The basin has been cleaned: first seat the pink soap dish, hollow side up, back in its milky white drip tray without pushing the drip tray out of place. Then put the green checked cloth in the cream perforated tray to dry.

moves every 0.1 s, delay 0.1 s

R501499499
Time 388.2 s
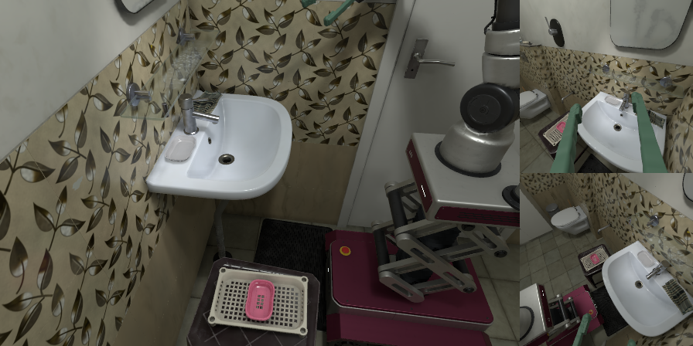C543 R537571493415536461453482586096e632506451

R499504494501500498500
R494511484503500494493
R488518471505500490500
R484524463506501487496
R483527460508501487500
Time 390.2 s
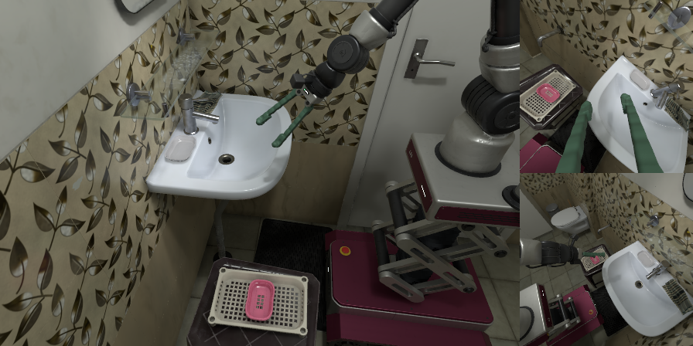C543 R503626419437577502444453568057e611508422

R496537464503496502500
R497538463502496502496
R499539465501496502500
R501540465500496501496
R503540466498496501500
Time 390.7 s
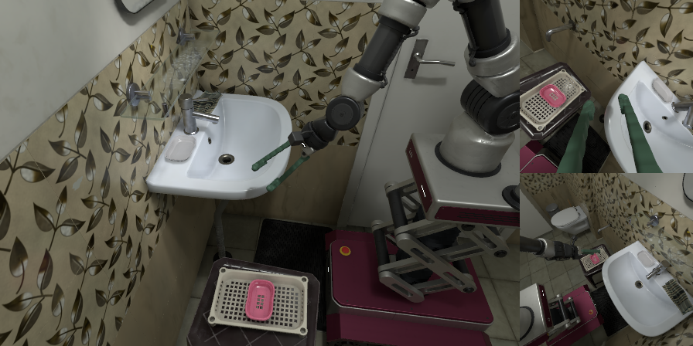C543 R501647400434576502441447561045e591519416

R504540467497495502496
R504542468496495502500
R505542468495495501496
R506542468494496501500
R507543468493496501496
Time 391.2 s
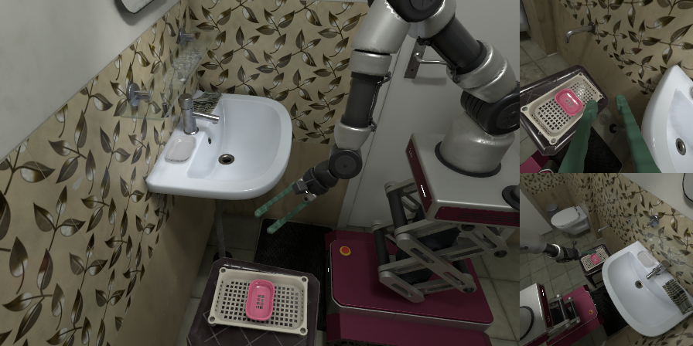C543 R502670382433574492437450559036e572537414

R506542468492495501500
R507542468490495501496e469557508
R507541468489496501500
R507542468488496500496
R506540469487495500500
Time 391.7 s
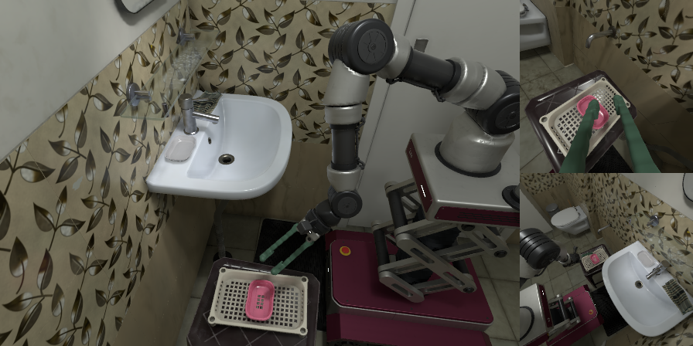C543 R505693364434571475433459562025e556563415

R506539472487496500500
R506533475488496500500
R505528478489497499497
R503520485492497500500
R503513490495498500500
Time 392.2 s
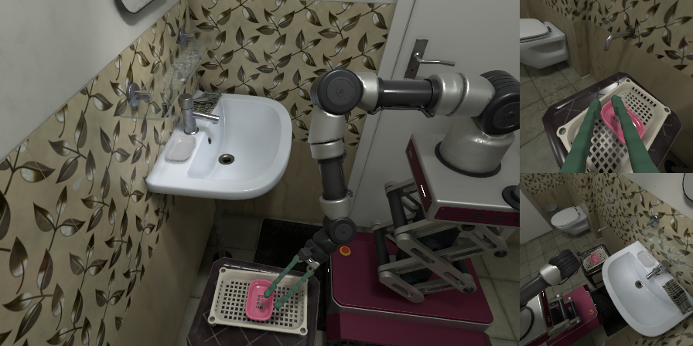C543 R507712350436564457429473565021e548593422

R503507494497499500500
hold
hold
hold
hold
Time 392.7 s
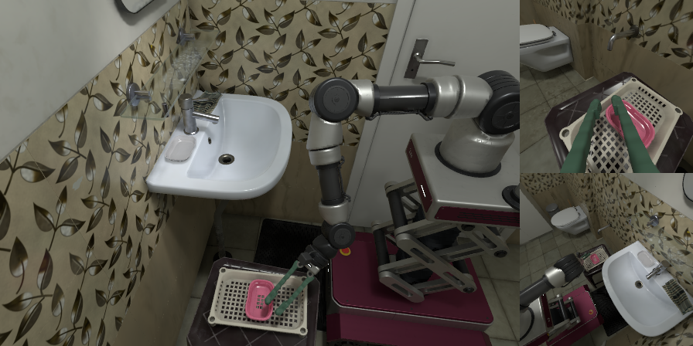C543 R508715348437562454428476565021e548599424

hold
hold
R501499499
hold
R502498499
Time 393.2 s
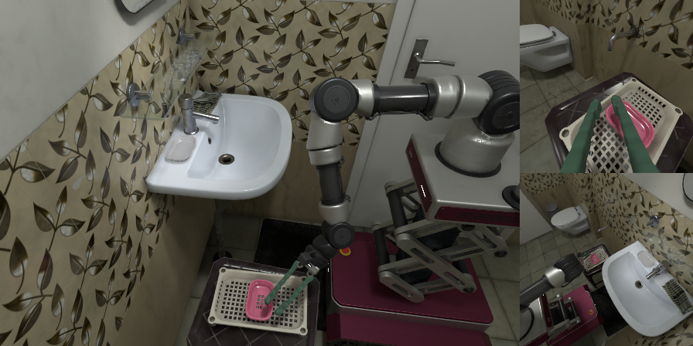C543 R508715348437562454428476565021e548599424

hold
hold
R499509499
R497519498500499500500e500522499
R497525498e501529499
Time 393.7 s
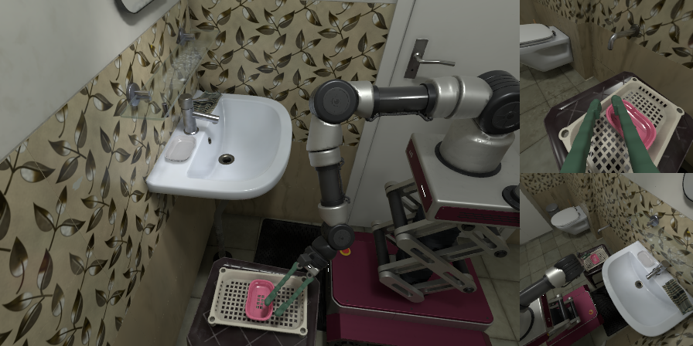C543 R507718348437563454428476565021e548600424

R497525499500499500500e501528498
R496521500e502526500
R499520501
R498509501
R500509501
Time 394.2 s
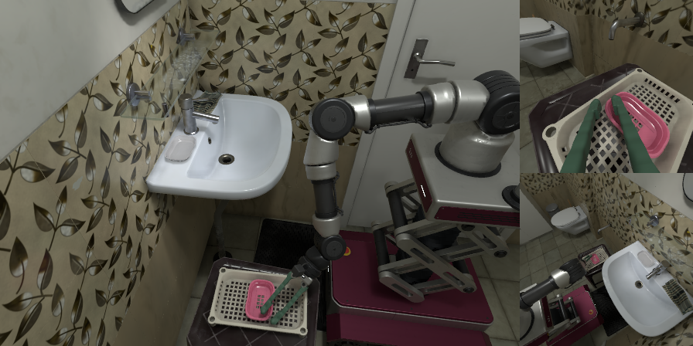C543 R505729348438563453427476564021e549611423

R500504500
hold
hold
hold
R501499500500500500479
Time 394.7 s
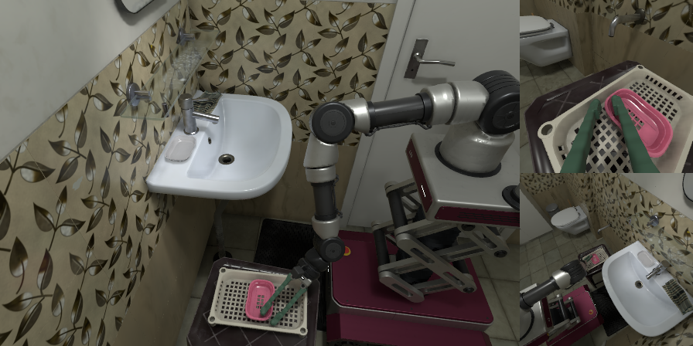C543 R505731348438563453427476564021e549614423

hold
hold
hold
hold
hold
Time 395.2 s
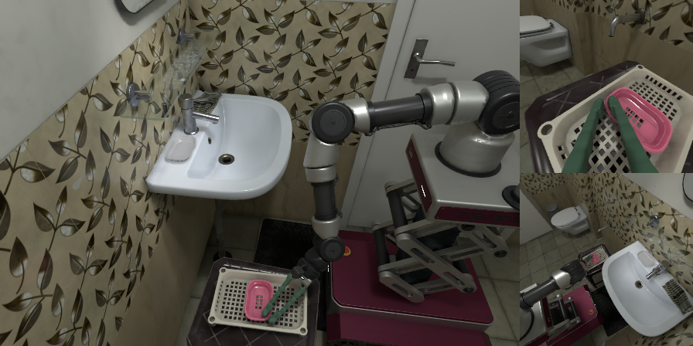C543 R505731348438563453427476564008e549614423

R502485499
R503470499
R504459500e498468504
R504454501
R503448503e501457506
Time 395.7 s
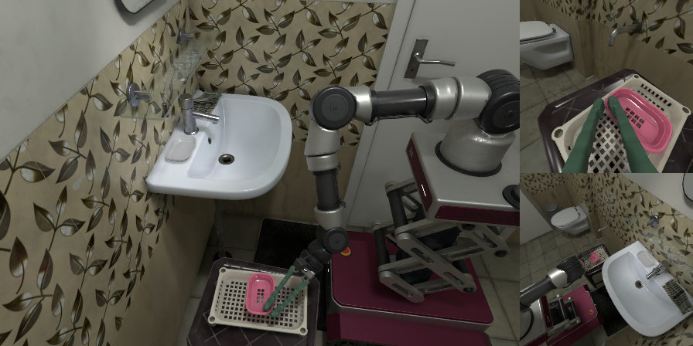C543 R506718348438562453427476564008e548605424

R504449505e504455506
R504447506500501500500
R503443506
R503443507
R502445509
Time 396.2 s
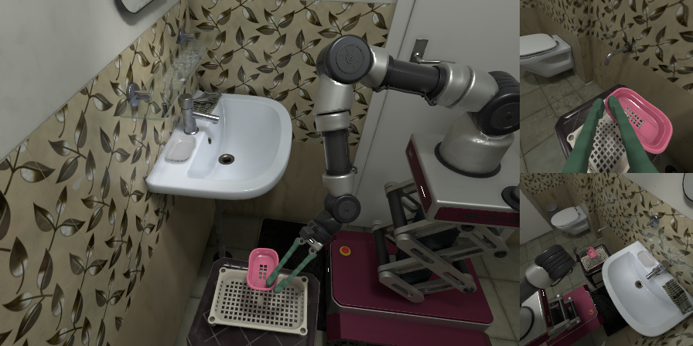C543 R507690351437563454428476565008e551576427

R501445512500501500500e518454513
R499447516e521457515
R494451522500501501500e522462522
R490456530e523470529
R485463537499501500500e520480535
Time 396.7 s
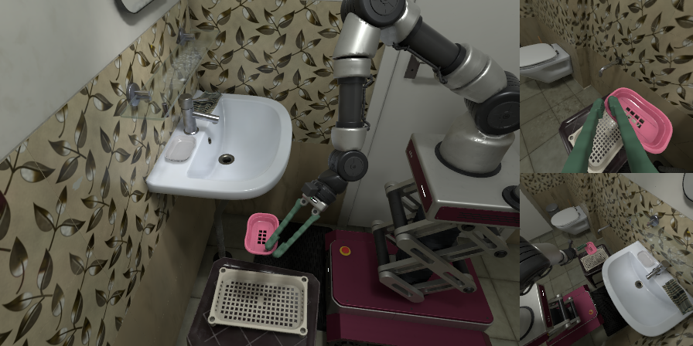C543 R506662361436562455429475566008e564549434

R483472542e516490539
R479479546
R477486549500501501500
R477493549
R476497549
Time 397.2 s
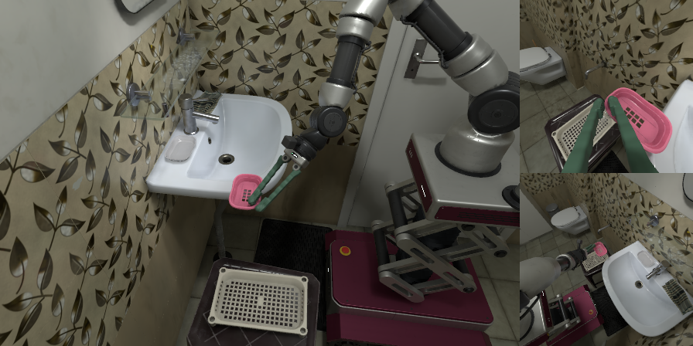C543 R495650385436562456430476567008e576539453

R475499550500501500500
R475501550
R475502549499501501500
R476502549499501501500
R477502548
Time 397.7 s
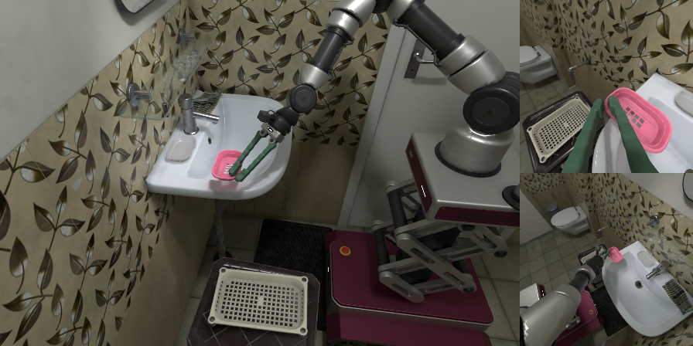C543 R481651412435562456431476568008e581549475

R478501544500501501500
R482501537
R485501531500501501500
R490500521
R494499513
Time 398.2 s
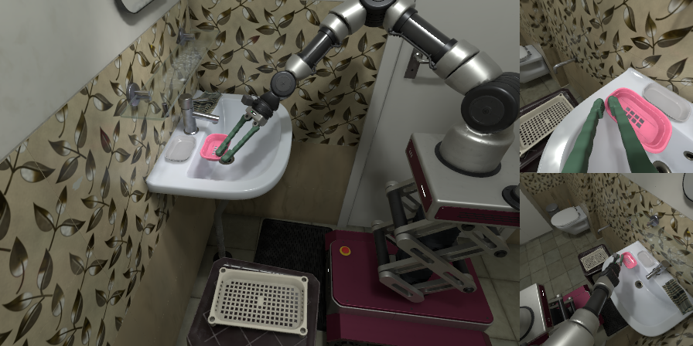C543 R470653433434562457432476569008e584561489

R498499506
R500499502500501500500
R501498500
hold
hold
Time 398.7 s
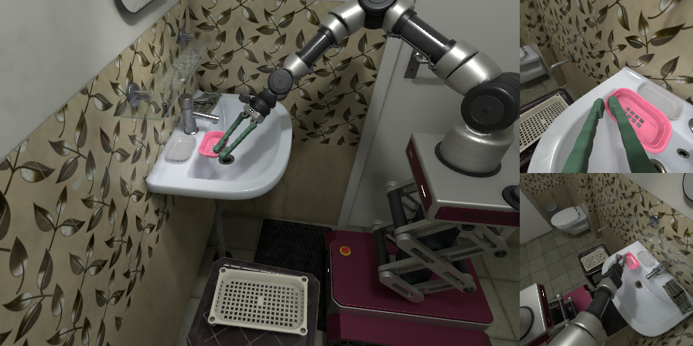C543 R469653435434562457433476570008e585563491

hold
hold
hold
R502498499
hold
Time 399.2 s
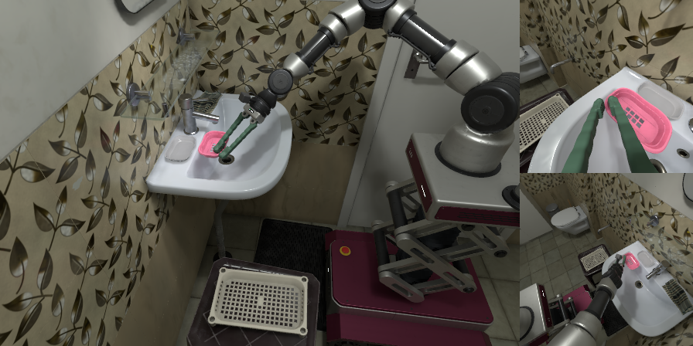C543 R469653435434562457433476570008e585563491

hold
hold
R489500504
R475501508
R465501511e473540491
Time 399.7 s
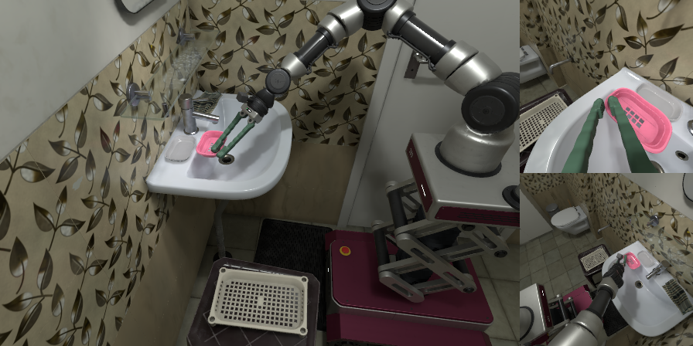C543 R466653436434562457432476570008e584564490

R463501513501500501500e470544488
R462502514e469546484
R463502513e468545479
R471505510500500501500e472541477
R480507508
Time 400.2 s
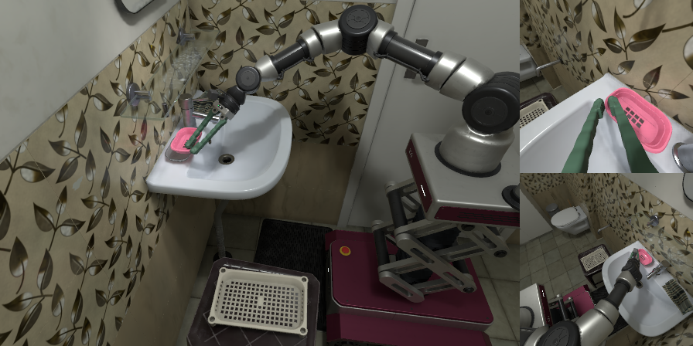C543 R445655443435562457431476569008e574580486

R489509504
R497510501499501500500
R502508499498501499500
R502504500497500499500
R502501499
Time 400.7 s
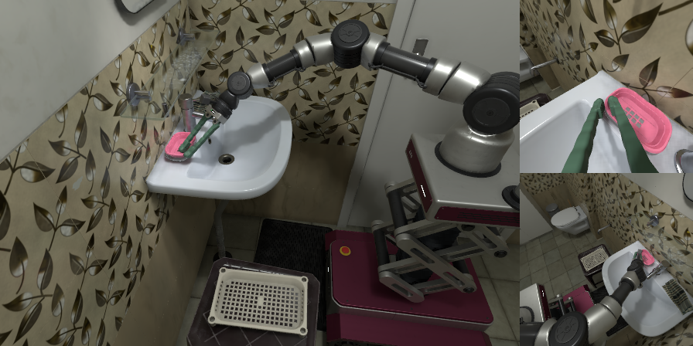C543 R441660445435562456431478569008e569588483

hold
hold
hold
R502498499500500500520
hold
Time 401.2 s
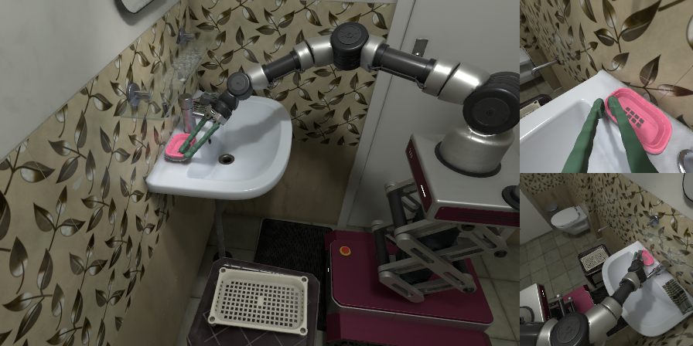C543 R441661445436561454431479569008e569590483

hold
hold
hold
hold
R507487499
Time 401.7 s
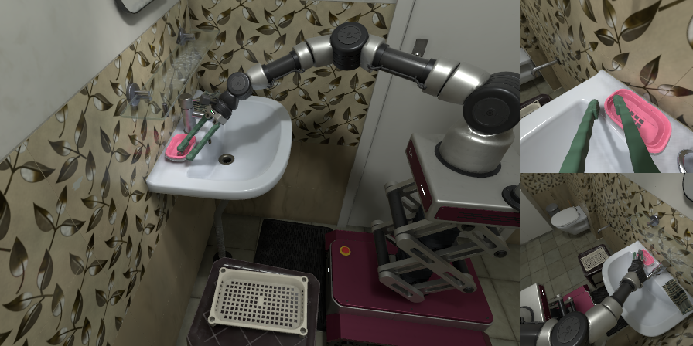C543 R441661444436562454431479569028e569590483

R515477499500502500505
R528476501499506500500
R540483504498509500506
R547488509497512500500
R550490514497514499508
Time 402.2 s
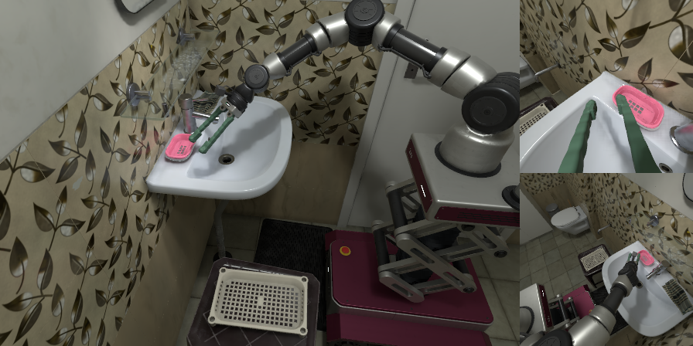C543 R454652446431561461439480577039e578574489

R545492526497515499500
R536494538496516499508
R527496548496516499500
R520497552497515499507
R513498553497514499500
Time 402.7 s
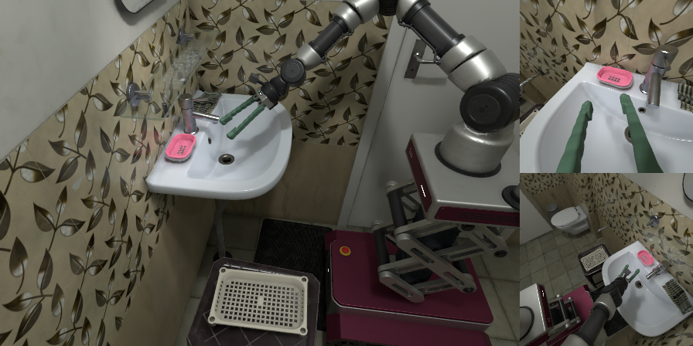C543 R473649464422559479464486592059e595556495

R510499555497515499508
R508500555497515499500e497506502
R505500555497514500508e493507500
R501500555497514500500e487510498
R497502557497516499508e482512495
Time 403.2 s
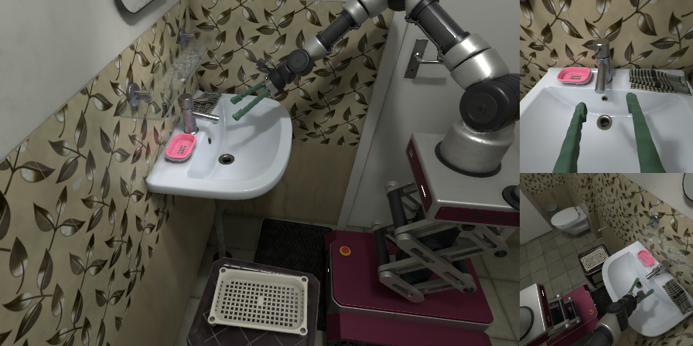C543 R477649494420559496490492599078e602554499

R489503553497516499500e472515490
R481504550497516499506
R473506541498515499500
R468507533498514500503
R469506525498512500500
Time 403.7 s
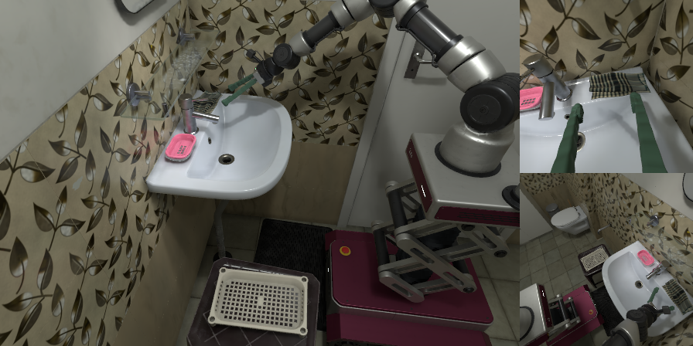C543 R467652521422561515517498598095e594558496

R474505518499510500500
R481503512500508500500
R487501508500506500500
R495500504
hold
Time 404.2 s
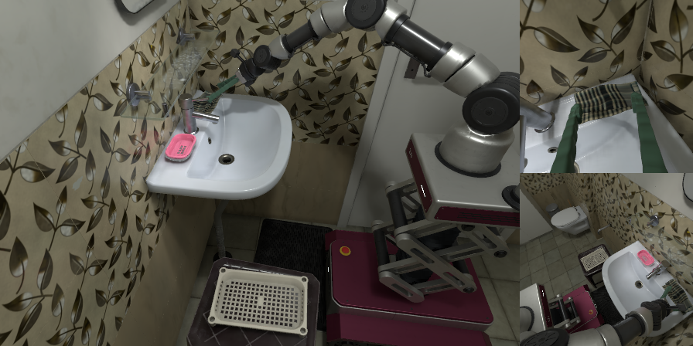C543 R455654529425562524531500595095e579566486

R503500500
hold
hold
hold
hold
hold
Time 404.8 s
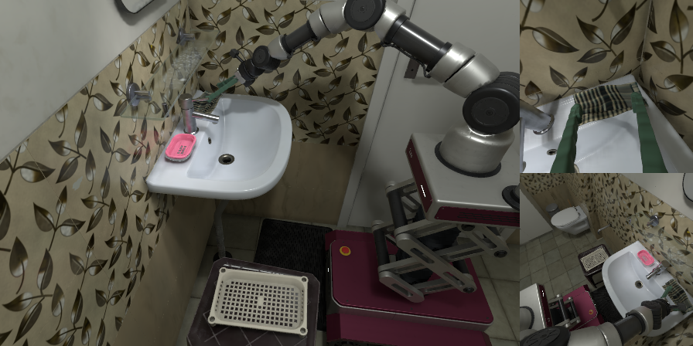C543 R455654529425562525531500595095e578566485

hold
R504500501
hold
R503500501
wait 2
R496506503
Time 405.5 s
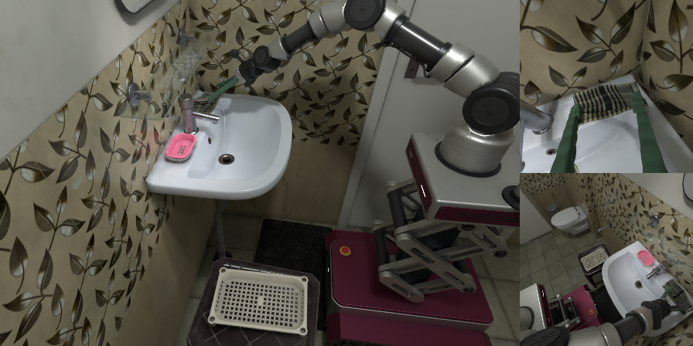C543 R455655529425562525531500595095e578566485

R489513507
R485519508
R486517507
R491514505
R495513503
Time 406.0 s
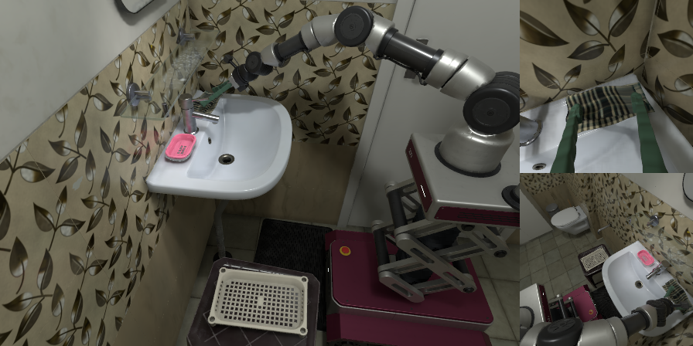C543 R448662532426562524531500595095e572578484

R500511502
R502508500
R504504500500500500500
R504501500
hold
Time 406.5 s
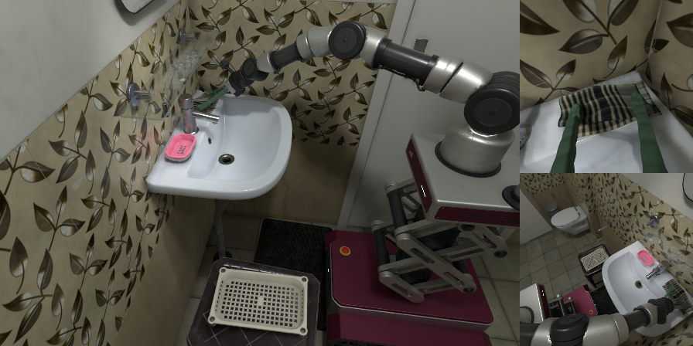C543 R445666533425562524531500595095e569585483

hold
R505501500500500501490
R506501500500500501490
R506500500499500500490
R506501500499500499490
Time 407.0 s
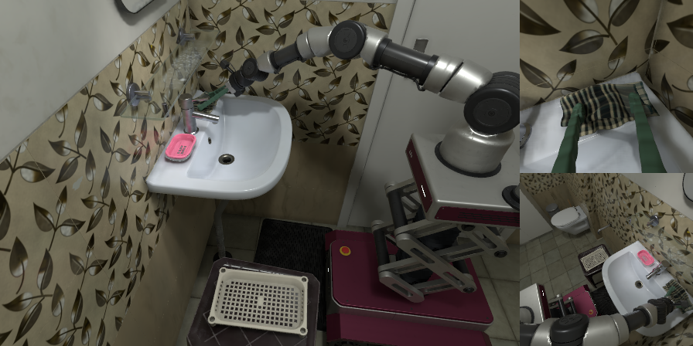C543 R445666533425561524530500595085e570585483

R506501500500500500490
R506501499500500500490
R506500500499501500490
R506500500499501500490
R506500500500500500490
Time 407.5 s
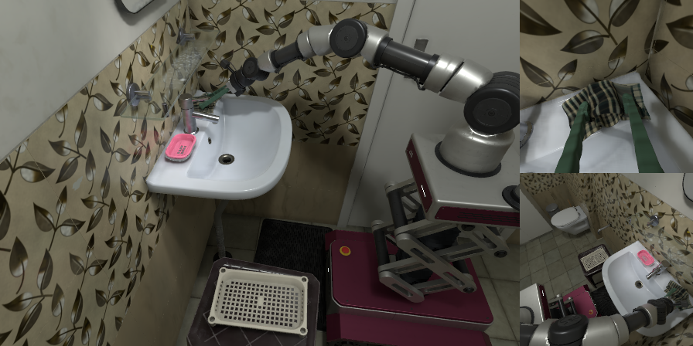C543 R446666533425562524530500595063e570584483

R506500501500500500490
R506499501499500500490
R506499500499501500490
R505499500500501500490
R504499499500500500490
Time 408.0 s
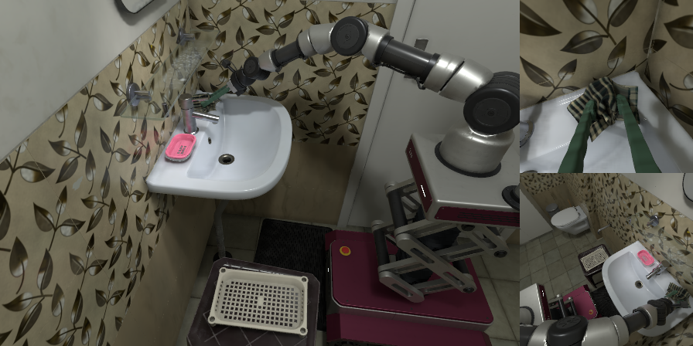C543 R447665533425562524531500595036e571583484

R504499501500500500490
R505499502500500500490
R504500500500500500490
R504500500500501500492
R504500500500501501493
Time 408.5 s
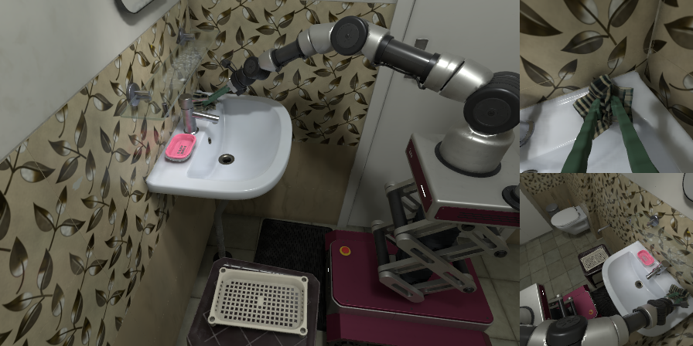C543 R447665533425562524530500595014e571583484

hold
hold
hold
hold
hold
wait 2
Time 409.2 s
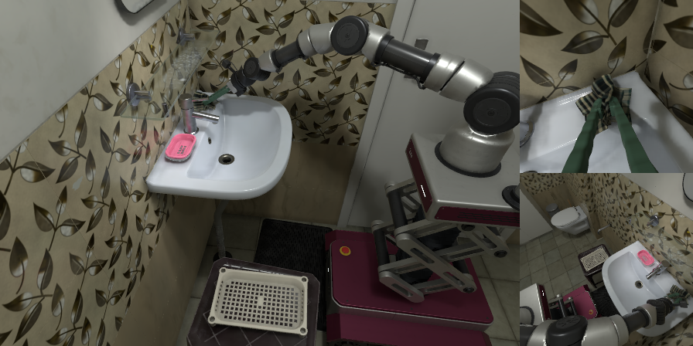C543 R447665533425562524531500595007e571583484

R510488499
R518475498
R525465496500499500500
R530467493
R537470489499498500500
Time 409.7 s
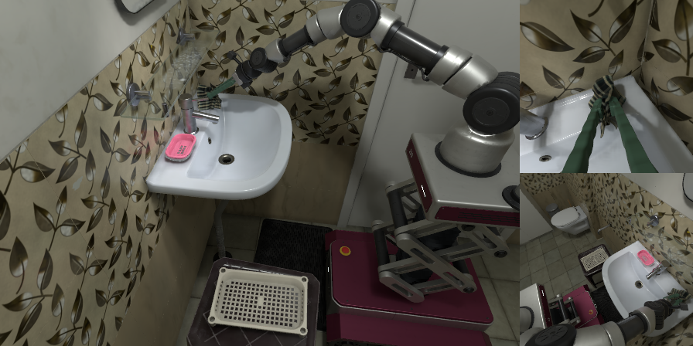C543 R454655531425561524530499595007e576571485

R543476482499496499500
R546482476500495499500
R544487470500494499500
R538490461499493499500
R531492454499493499500e507485494
